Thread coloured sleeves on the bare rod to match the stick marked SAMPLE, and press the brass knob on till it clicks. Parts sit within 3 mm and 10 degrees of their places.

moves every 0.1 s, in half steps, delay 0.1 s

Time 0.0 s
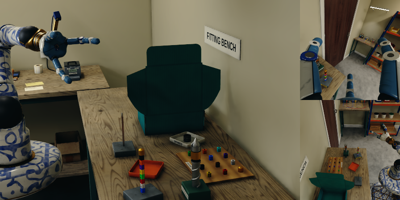C517 R443559568567506426427526437142t500418647i571541647m429541647e352570678

hold
B503496500
B510487500
B520475500
B528464499
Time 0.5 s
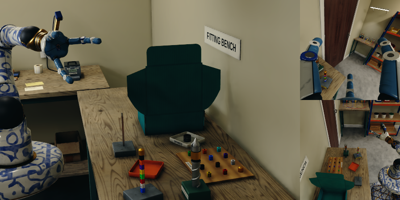C517 R447558565567506426427526437142t500418647i571541647m429541647e357570674

B533456499
B535454499
B533457500
B528464500
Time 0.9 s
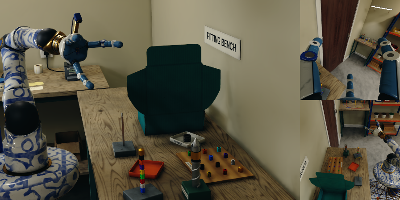C517 R465559548567506426427526437142t500418647i571541647m429541647e375570659

B520474500
B511487500
hold
hold
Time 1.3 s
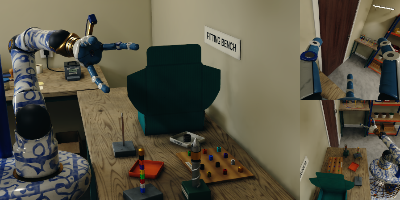C517 R472559543567506426427526437142t500418647i571541647m429541647e382570653

hold
hold
hold
hold
hold
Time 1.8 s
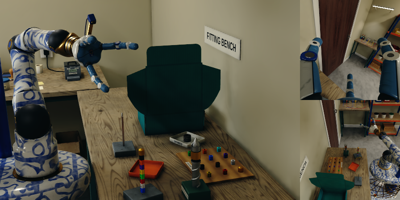C517 R472559543567506426427526437142t500418647i571541647m429541647e382570653

Rt500501499i498499500m502499500
Rt500511503i487493504m513493504
Rt500529508i480489506m520489506
Rt500529507i480489505m520489505
Rt500529504i480488503m520488503
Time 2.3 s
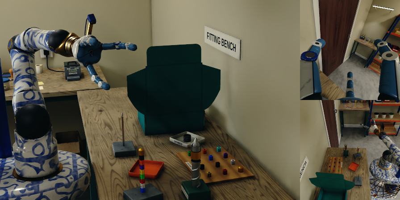C517 R472559543567506426427526437114t500437652i557533651m443533651e382570653

Rt500530500i480488501m520488501
Rt500529497i480488499m520488499
Rt500529495i481489498m519489498
Rt500523493i486492497m514492497
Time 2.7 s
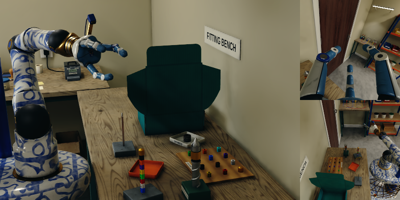C517 R472559543567506426427526437052t500474653i533519652m467519652e382570653

Rt500514495i490494496m510494496
Ri493496496m507496496
Ri495497497m505497497
hold
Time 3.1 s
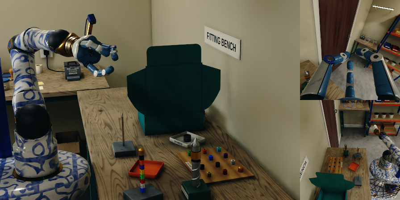C517 R472559543567506426427526437020t500492647i520512648m480512648e382570653

R503500499502500501500
R507502497504496505500
R513502495506494509500e498476482
R520506489511492512500e499462470
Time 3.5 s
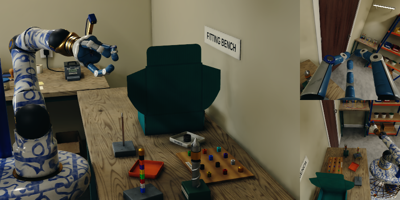C517 R473559543568509427428526436018t500492647i518511647m482511647e382568651

R525510485515490517500e505452462
R524516480518488523500e507444451
R517522468522490528500e510438439
R509530455526494533500e517432426
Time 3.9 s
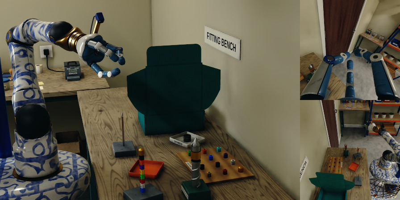C517 R478562540570526434429523434018t500492647i518511647m482511647e384556641

R495538441530500538500e522430415
R477544424531508543500e528430403
R473548416526506550500e532434391
R528552446507476549500e525442379
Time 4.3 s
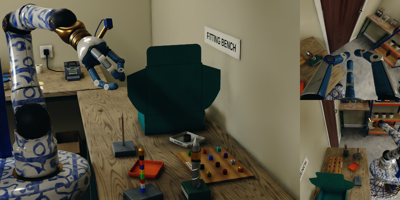C517 R476570529560554441424517438017t500492647i518511647m482511647e388545627

R604558497488434545500e524452371
R656568542479408541500e538462368
R670582571474398538500e562474375
R669596597471394536500e586488394
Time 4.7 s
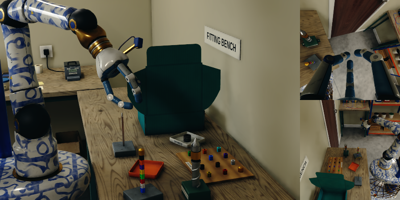C517 R497585527556574463459487410017t500492647i518511647m482511647e398533594

R659606622468392532500
R647614643466394528500
R627622661467396523500e623522466
R606626673468398519500e625532494
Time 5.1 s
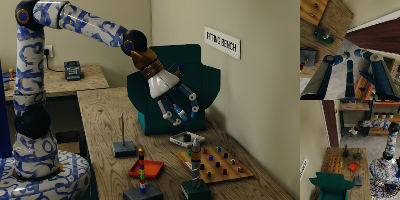C517 R529609554555583488535464414017t500492647i518511647m482511647e423535580

R583626679470400516500e618538519
R559622675471408514500e607542532
R538616667473416511500e592546542
R520606655475424507500e576546548
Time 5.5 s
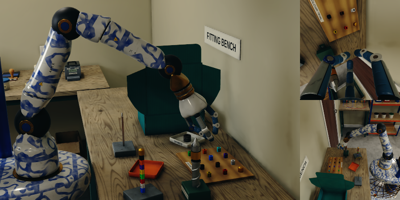C517 R544632586547588502581458458017t500492647i518511647m482511647e441542584

R507594634479432505500e560542551
R498578613483442503500e546536546
R492562589489454502500e532530539
R490544564492468502500
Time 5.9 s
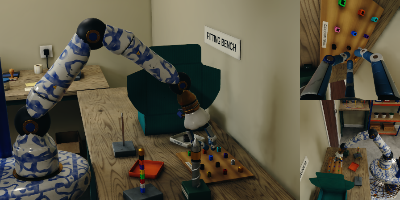C517 R546655617539592509591460513017t500492647i518511647m482511647e457553596

R494526537494482501500
R497510515
R498502503500498500500
hold
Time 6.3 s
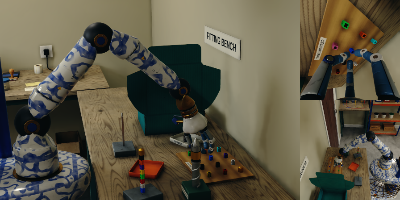C517 R545660623537592510589462525017t500492647i518511647m482511647e458555599

hold
R503502499
R504508501
R509516501
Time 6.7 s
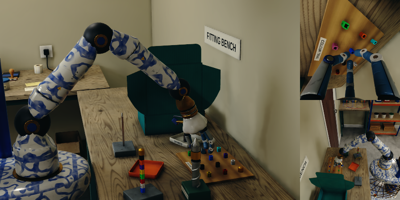C517 R545661624537592510589462525017t500492647i518511647m482511647e459555599

R511522502501500498500
R511524502
R511524502
R509518501
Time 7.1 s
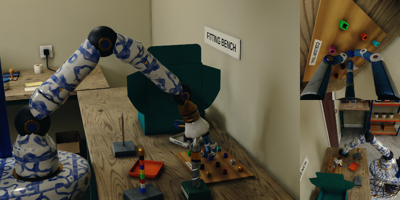C517 R547665624537592511589461525017t500492647i518511647m482511647e462558600

R506512502
hold
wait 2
Ri497499500m503498500
hold
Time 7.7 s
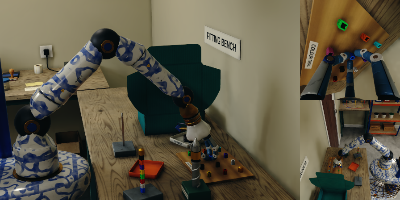C517 R548667625538592511589461525017t500492647i518511647m482511647e463559600

Ri497498500
Ri498498500m503499500
Ri498498500m503499500
Ri497498500m503498500
Ri497498500m503498500
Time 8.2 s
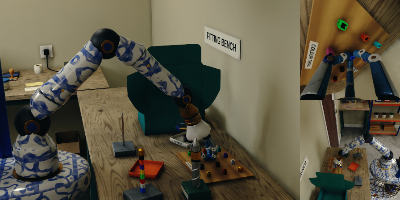C517 R548667625538592511589461525011t500492647i515508647m486509647e463559600

Ri497498499m503498499
Ri496498499m504498499
Ri496498499m504498499
Ri496499499
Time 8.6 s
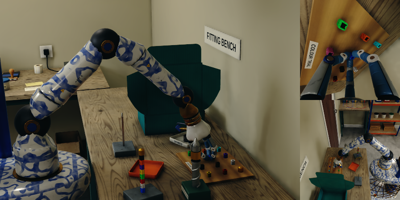C517 R548667625538592511589461525008t500492647i513507647m488507647e463559600

hold
hold
R500490500
R500474500
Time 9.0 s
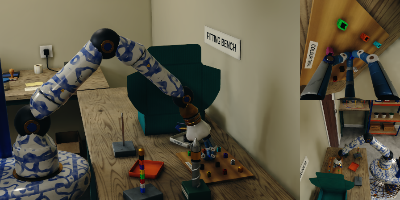C517 R548666625538592511589461525008t500492647i513507647m488506648e463559600

R494450501
R485430504
R468416512501502498500
R451410517
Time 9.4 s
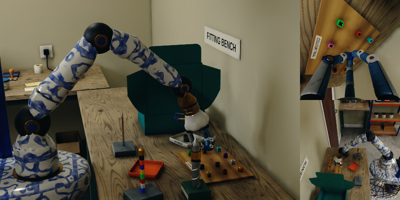C517 R545653626538592511588460524008t500492647i513507647m488506648e455552599

R432416524501502498500
R423424527499504497500
R415434531501504496500
R408442534501504496500
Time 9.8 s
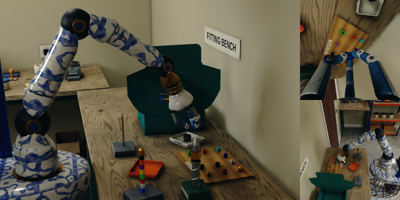C517 R532638630541591511588458522008t500492647i513507647m488506648e442543599

R403450535
R401456534500504500500
R400464535501504503500
R399468537499504504500
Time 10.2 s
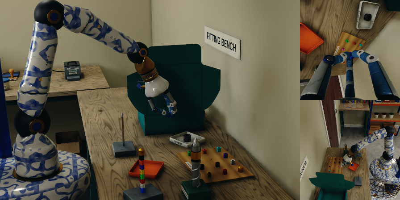C517 R509627638543590510588456519008t500492647i513507647m488506648e419535595

R398472539498504506500
R398476539498504506500
R395482539498502506500
R395490539498502506500
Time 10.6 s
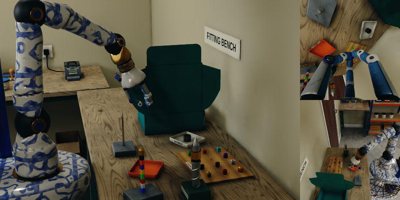C517 R487622646540591509589459518008t500492647i513507647m488506648e406533590

R402498537
R415508531499502504500
R441516522
R466518513
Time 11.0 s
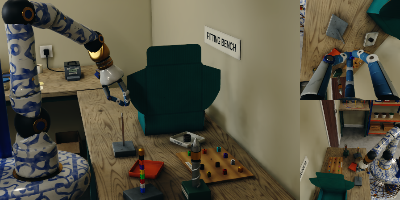C517 R469623652538592508590461517008t500492647i513507647m488506648e401533587

R487512505500500500500
R496504502
hold
hold
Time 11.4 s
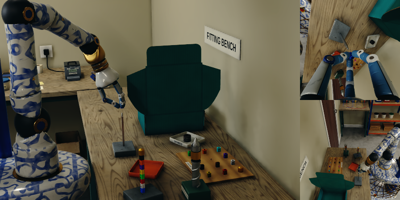C517 R467625653539592508590461517008t500492647i513507647m488506648e401533588

R500504500499498504500
R499508502499498509500
R501514503497498508500
R500518500
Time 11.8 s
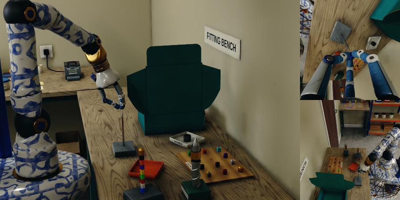C517 R467627653535594507592465518008t500492647i513507647m488506648e403533589

R501518498
R500518500
R500520500
R500520500
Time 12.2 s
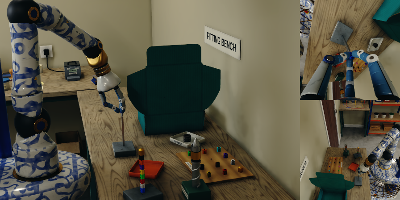C517 R467630653534594507592465518008t500492647i513507647m488506648e404533590

R500520500
R500522500
R500534500501500496500
R500548500503500492500
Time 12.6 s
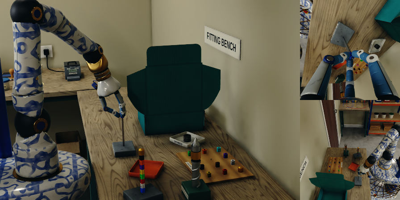C517 R467636653535593507591464518008t500492647i513506647m488506648e407533593

R500562500502500489500
R500570500504500488500
R500574500
R500574500501498496500t500502499
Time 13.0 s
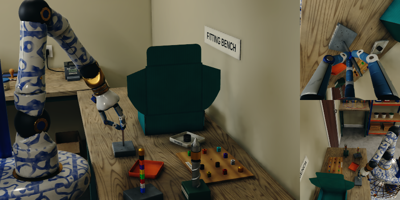C517 R467648653542591508589458518008t500491647i513506647m488505647e411534597

R502566501t500503499
R502552501501500498500t500504498
R500536500t500504498
R500522500
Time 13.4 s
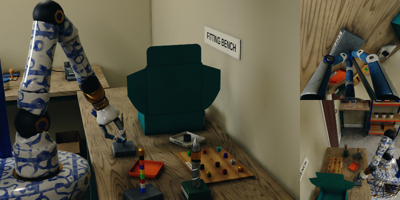C517 R467662653542590508588457518007t500492646i512506647m488506648e420538608

R502510501
hold
hold
R500500500t500500501i503501500m497501500
Rt500499501
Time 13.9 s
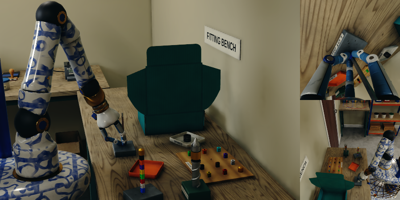C517 R467663654543590509588457518007t500492646i512506647m488506648e421538609

Ri503501500m497501500
Ri502502500m498502500
Rt500500499i503502500m497502500
hold
Ri501501500m499501500
hold
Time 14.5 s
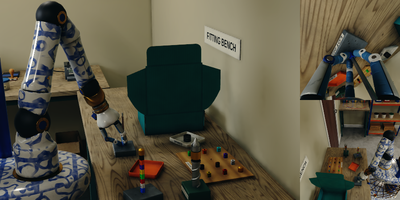C517 R467663654543590509588457518015t500491646i517509647m483509648e421538609

hold
R489496498
R477492494
R468480493
R466464493i501501499m499501499
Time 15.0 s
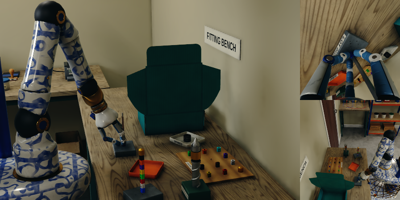C517 R464662653543590509588457518015t500491646i517509647m483509648e418537607

R476438493
R490414490
R498402482499498502500
R503402468
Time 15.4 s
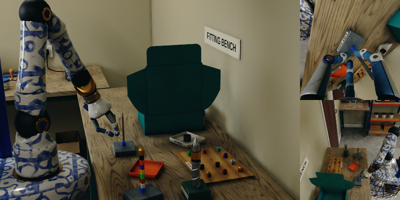C517 R460648651543590509588456518017t500491646i518510646m482510647e405533592

R522420450499498502500
R546444437
R572474435499500502500
R585494440499498502500
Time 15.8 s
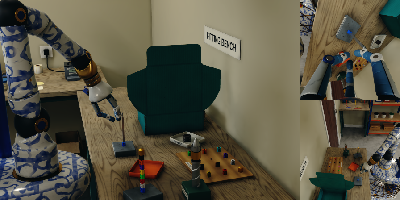C517 R466633640542590510588457519017t500491646i518510646m482510647e396533581

R594510448499498502500
R600518455499498502500
R602524458
R603526464500498500500
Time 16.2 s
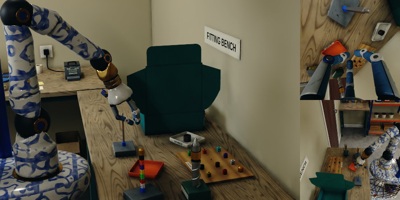C517 R486635630540591510589459521017t500491646i518510646m482510647e406533587

R603526467
R604528470498498499500
R605530471498498499500
R606532473500498500500
